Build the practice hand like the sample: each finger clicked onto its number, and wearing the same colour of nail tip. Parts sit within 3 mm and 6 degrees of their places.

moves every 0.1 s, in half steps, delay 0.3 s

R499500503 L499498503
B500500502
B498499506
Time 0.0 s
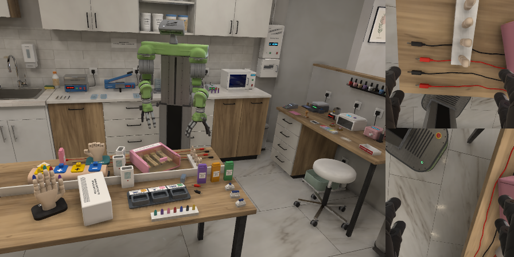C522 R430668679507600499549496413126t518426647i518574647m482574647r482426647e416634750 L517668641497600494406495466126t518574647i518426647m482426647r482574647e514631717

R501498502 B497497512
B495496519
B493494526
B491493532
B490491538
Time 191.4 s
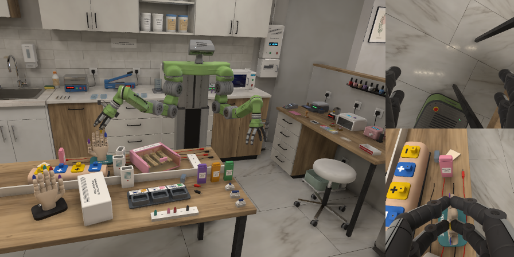C522 R367648609440578481470501595000t519495646i518508646m482507646r482492646e441638678 L613674637508596474424490436126t518574647i518426647m482426647r482574647e580652714

hold
R502502504
R501504502
R501504502
R502504504
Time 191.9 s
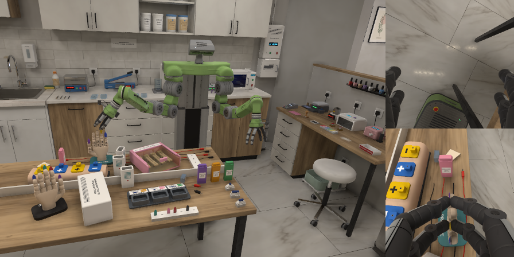C522 R368649609440577481470501595000t519495646i518508646m482507646r482492646e441638678 L613674637508596474424490436126t518574647i518426647m482426647r482574647e580652714

R502504504
hold
hold
hold
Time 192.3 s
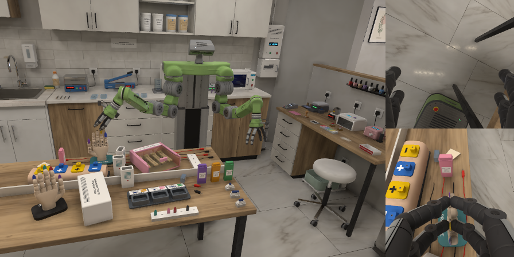C522 R368650609440578481470501595000t519495646i518508646m482507646r482492646e441639678 L613674637508596474424490436126t518574647i518426647m482426647r482574647e580652714

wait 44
R501500502
R501502502
R501502502
Rt500502499
Rt500499499i500500499m500498499r500502499
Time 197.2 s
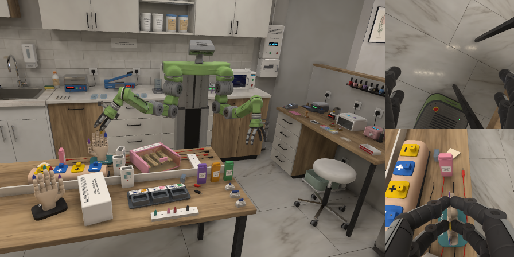C522 R368651609440578481470501595000t519495646i518508646m482507646r482492646e441639678 L613674637508596474424490436126t518574647i518426647m482426647r482574647e580652714

R502498504t500493500i500505500m500504500r500496500
Rt500489500i500509500m500507500r500493500
Rt500491501i500508501m500507500r500493500
hold
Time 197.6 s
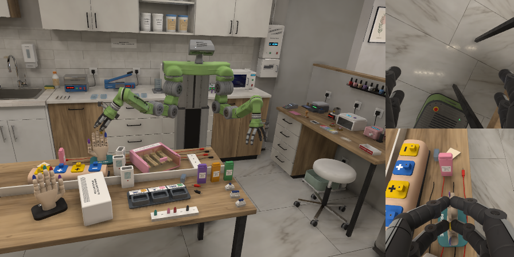C522 R368651609440578481470501595000t519493646i518508646m482508646r482492646e441639678 L613674637508596474424490436126t518574647i518426647m482426647r482574647e580652714

Rt500499500
hold
Ri500499500
Rt500501500
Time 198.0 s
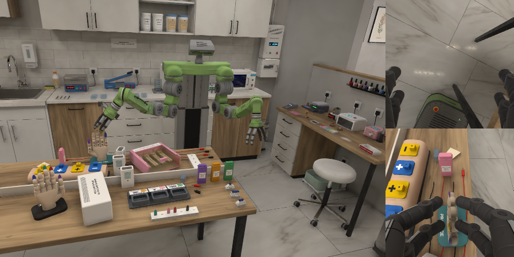C522 R368651609440578481470501595017t519484647i518516647m482515646r482485646e442639678 L613674637508596474424490436126t518574647i518426647m482426647r482574647e580652714

hold
hold
Rr500501500
R501494502
R507472501500496500500
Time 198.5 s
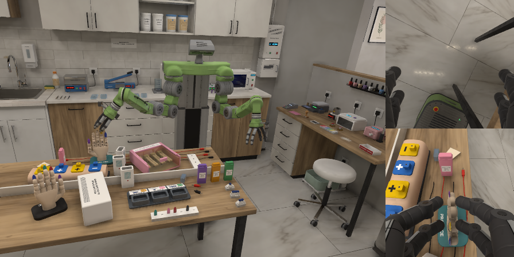C522 R368651609440578481470501595015t519485646i518515647m482515646r482484646e442639678 L613674637508596474424490436126t518574647i518426647m482426647r482574647e580652714

R518452495500486500500
R548458483499462498500
R578478468499436498500
R599502460500420500500
R606516456500414500500
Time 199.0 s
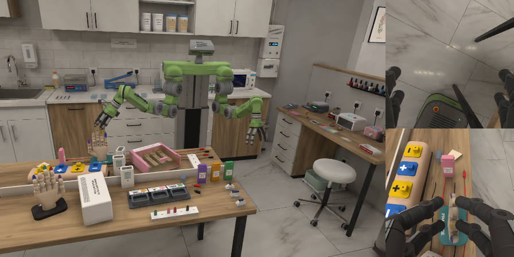C522 R369646608441578478466501594015t519485646i518515647m482515646r482485646e442637678 L613674637508596475424490436126t518574647i518426647m482426647r482574647e580652714

R609526454501410497500
R609526454501410497500
R609528454498410496500
R608528455498410496500
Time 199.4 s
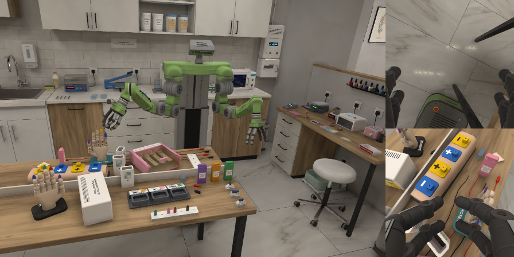C522 R387645600459578452425500566015t519485646i518515647m482515646r482485646e446641683 L613674637508596474424490436126t518574647i518426647m482426647r482574647e580652714

R608526455501410497500
R610526456501410497500
R610526456498410496500
R610528456498410496500
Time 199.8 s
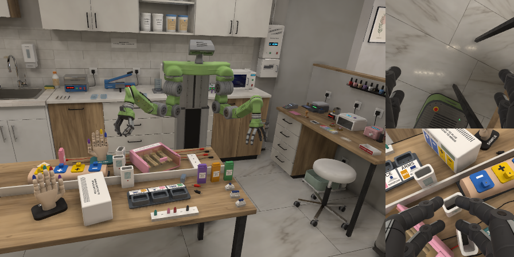C522 R411651589495578438400501509015t519485646i518515646m482515646r482485646e447643684 L613674637508596474424490436126t518574647i518426647m482426647r482574647e580652714

R608528457499412498500
R608526457501412497500
R601522460501418497500
R589518467499430498500
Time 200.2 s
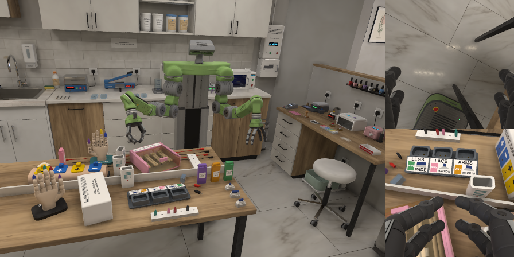C522 R434657580533578448414502449015t519485646i518515646m482515646r482485646e445639675 L613674637508596474424490436126t518574647i518426647m482426647r482574647e580652714

R569514476499446498500
R549510485499462498500
R525502495498480501500
R510500501
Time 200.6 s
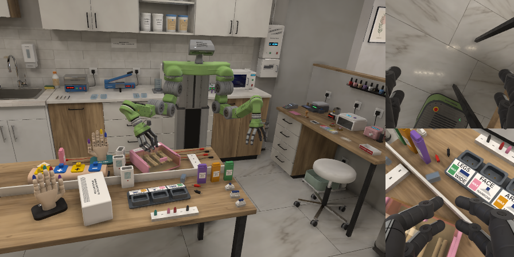C522 R455662572557578475456504410015t519485646i518515647m482515646r482485646e445630659 L613674637508596474424490436126t518574647i518426647m482426647r482574647e580652714

hold
hold
hold
B500496503
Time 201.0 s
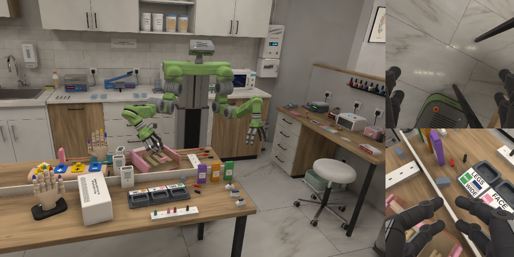C522 R462664570561578486473503404015t519485646i518515647m482515646r482485646e447625652 L613674637508596474424490436126t518574647i518426647m482426647r482574647e580652714

B501488507
B501478512
B502470517
B502462522
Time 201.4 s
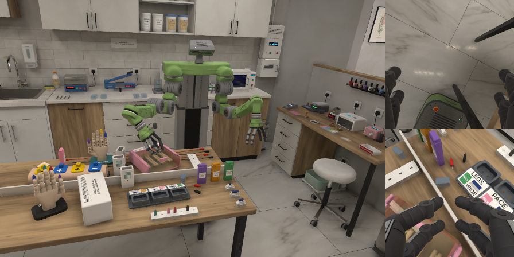C522 R462664570561578485473503404015t519485646i518515647m482515646r482485646e447626652 L613674637508596474424490436126t518574647i518426647m482426647r482574647e579652714

B503455526
B504448529
B505443532
B505439535
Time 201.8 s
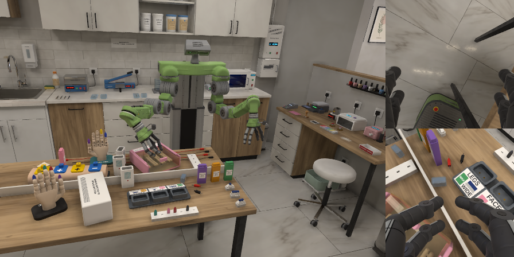C522 R460664564561578488478503403015t519485646i518515647m482515646r482485646e440626646 L607674639509596475427489432126t518574647i518426647m482426647r482574647e570652714

B505437537
B506434538
B506434538
B505434538
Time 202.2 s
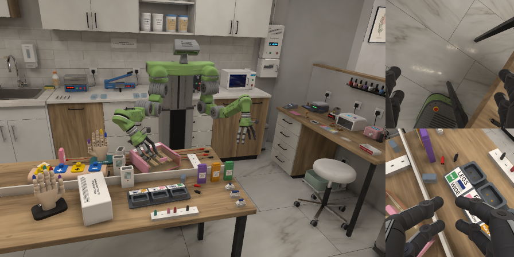C522 R455664553562578494486503401015t519485646i518515647m482515646r482485646e429626632 L596674640512596476433490426126t518574647i518426647m482426647r482574647e552652712

B505436538
B505438536
B505443533
B504448530
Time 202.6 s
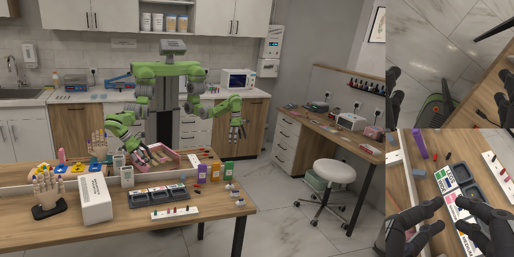C522 R451664538563578501497503400015t519485646i518515647m482515646r482485646e417626615 L581674641514596477442490419126t518574647i518426647m482426647r482574647e530652707

B503454526
R503496505 B503461522
B502470518
B501478513
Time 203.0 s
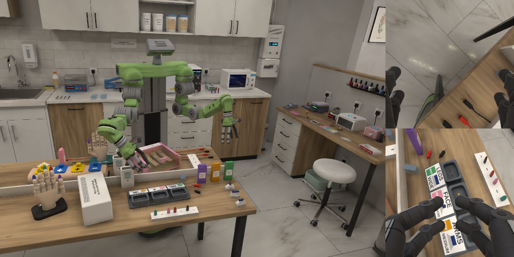C522 R449664525562578507507503400015t519485646i518515647m482515646r482485646e408626598 L569674640517596479450490414126t518574647i518426647m482426647r482574647e512652701

B500487508
B502493504
B508492507
B519482515
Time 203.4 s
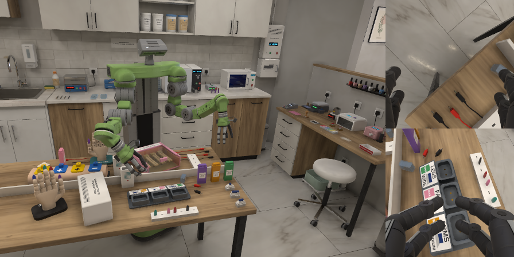C522 R449664518562578510513503401015t519485646i518515647m482515646r482485646e403626589 L562674639518596480455490411126t518574647i518426647m482426647r482574647e502652697

B530471525
R498508488502500499500 B538463531
B541460533
B539463531
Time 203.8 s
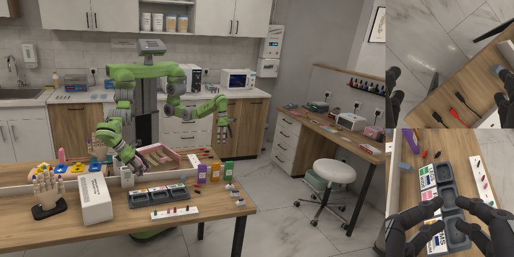C522 R452663516562578511515502401015t519485646i518515647m482515646r482485646e405626583 L563674639518596479457489410126t518574647i518426647m482426647r482574647e500652694

B531470526
B520481517
B508492508
hold
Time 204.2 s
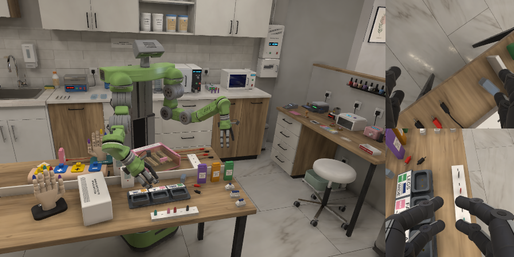C522 R467665493561578518524504403015t519485646i518515647m482515646r482485646e413626559 L565674627520596483465490407126t518574647i518426647m482426647r482574647e499652679

hold
hold
hold
hold
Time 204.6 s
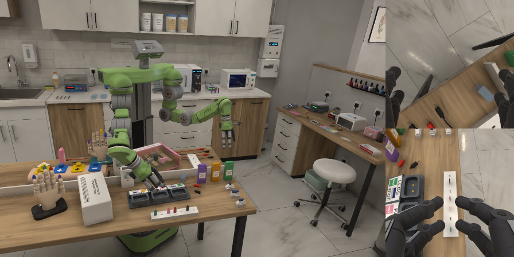C522 R473664489560578519527503404015t519485646i518515647m482515646r482485646e417626552 L567674626520596483468490406126t518574647i518426647m482426647r482574647e498652674

R500500500
hold
hold
hold
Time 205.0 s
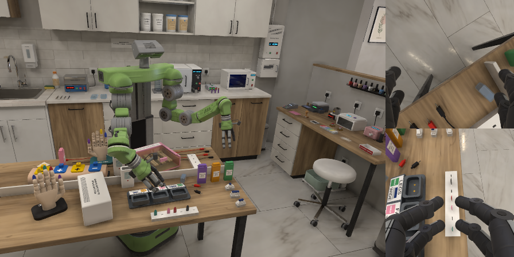C522 R472664489560578519527503404015t519485646i518515647m482515646r482485646e417626552 L567674626520596483468490406126t518574647i518426647m482426647r482574647e499652674

R499502503
R499524503
R499548503
R495576503
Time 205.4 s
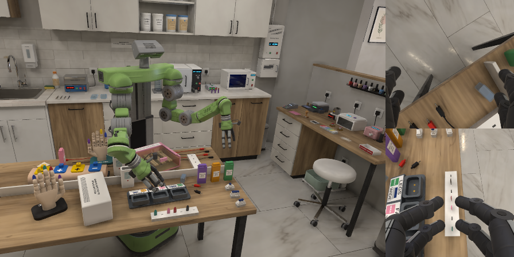C522 R472664490560578519527503404015t519485646i518515647m482515646r482485646e417626552 L567674626520596482468490406126t518574647i518426647m482426647r482574647e498652674

R493592504500502500500
R491598505
R493590504
R497570504
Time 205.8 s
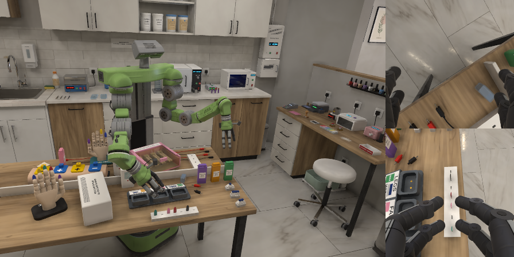C522 R472673489560578519527503404015t519485646i518515647m482515646r482485646e417631552 L567674626520596483468490406126t518574647i518426647m482426647r482574647e498652674

R499548503
R501522502
hold
hold
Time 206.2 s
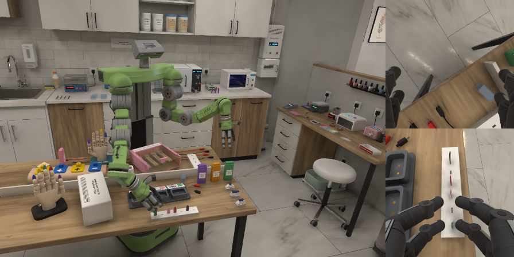C522 R471692490560578520526504404015t519485646i518515647m482515646r482485646e416641553 L567674626520596483468490406126t518574647i518426647m482426647r482574647e498652674

Rt500502500i500497500m500498500r500502500
Rt500504500i500495500m500496500r500504500
Rt500504500i500495500m500496500
Rt500504500i500495500m500496500r500504500
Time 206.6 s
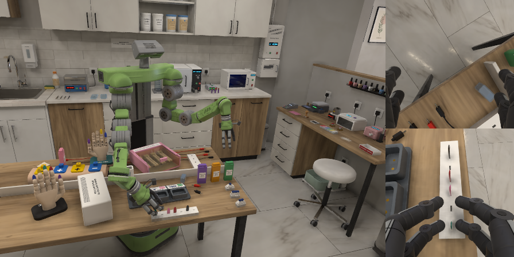C522 R471695490560578519526503404014t519485646i518515647m482515646r482485646e416643553 L567674626520596483468490406126t518574647i518426647m482426647r482574647e498652674

Rt500504500i500495500m500496500r500504500
Rt500504500i500495500m500496500r500504500
Rt500504500i500495500m500495500r500504500
Rt500504500m500495500r500504500
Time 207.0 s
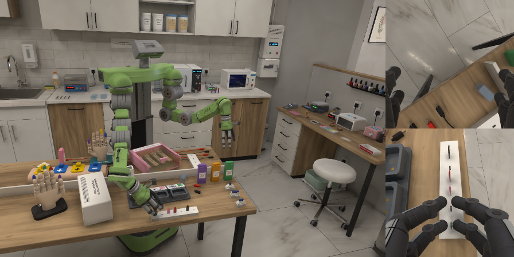C522 R471695490560578519526503404004t519490646i518509647m482511646r482490646e416643553 L567674626520596483468490406126t518574647i518426647m482426647r482574647e498652674

Rt500501499i500496498m500497498r500503498
Rt500502498i500495497m500496497r500505498
Ri500495497
Rr500504498
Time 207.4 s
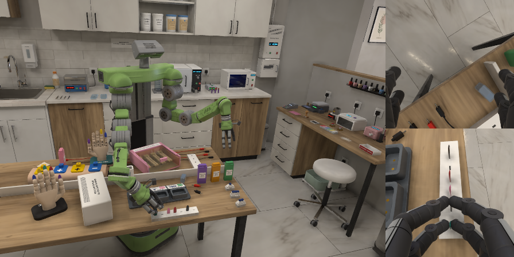C522 R471695490560578519526503404000t519493647i518506648m482508647r482492647e416643553 L567674626520596483468490406126t518574647i518426647m482426647r482574647e498652674

hold
hold
R494472501501504502500
R482444496501514502500e492496507
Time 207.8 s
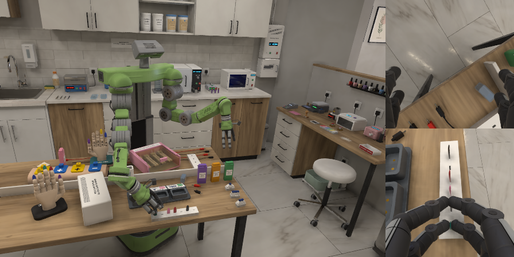C522 R471695490560578519526504404000t519492646i518505646m482508646r482493646e416643553 L567674626520596483468490406126t518574647i518426647m482426647r482574647e498652674

R450426484501536506500e477506520
R418426472502558512500
R397424461504576516500
R388430458503584514500
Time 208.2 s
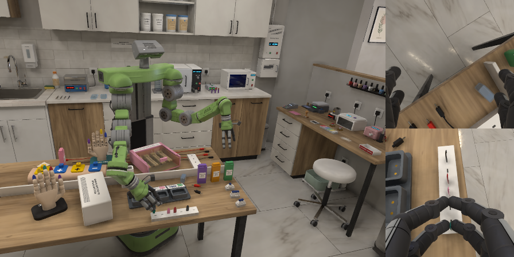C522 R468688488560578515519504402000t519492646i518505646m482508646r482492646e415642554 L567674626520596483468490406126t518574647i518426647m482426647r482574647e498652674

R384432459500588513500
R385436460500588513500
R386436462500588512500
R385436465498590508500
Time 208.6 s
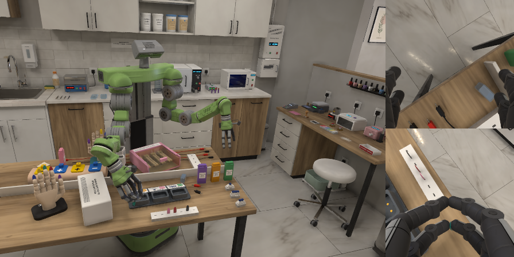C522 R447673479552584485465506407000t519492646i518505646m482508646r482492646e407642561 L567674626520596483468490406126t518574647i518426647m482426647r482574647e498652674

R384436468495590507500e490486508
R383436470493590508500e492484498
R383436473492590507500e495480491
R384436475489590506500
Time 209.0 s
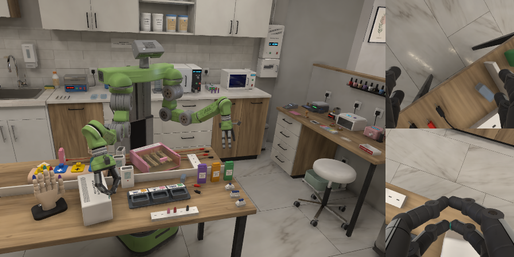C522 R422661471528587459416502446000t519492646i518505646m482508646r482492646e402639566 L567674626520596483468490406126t518574647i518426647m482426647r482574647e498652674

R384438479489588504500
R386438483486588503500
R393442488486582503500t500502499
R407448492486572503500
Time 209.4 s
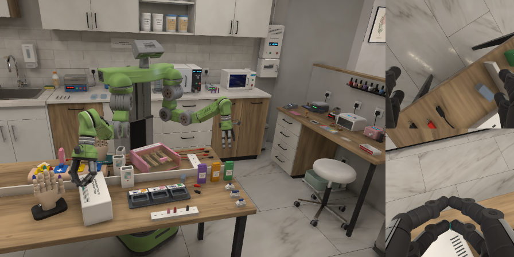C522 R397648464494584446400497506000t519492646i518505646m482508646r482492646e400635565 L567674626520596483468490406126t518574647i518426647m482426647r482574647e499652674

R429460495489556501500
R451472497492538502500
R475484500495520503500
R492492502
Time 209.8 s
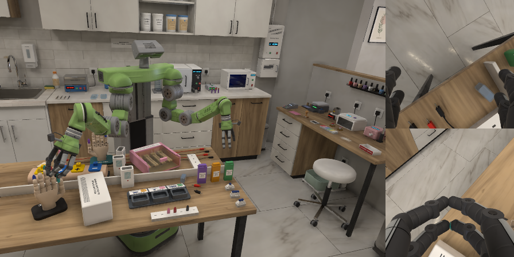C522 R375637462465579450418500557000t519492646i518505646m482508646r482492646e399627561 L567674626520596483468490406126t518574647i518426647m482426647r482574647e498652674

hold
R502498504500500500500
hold
R499498503i500497498
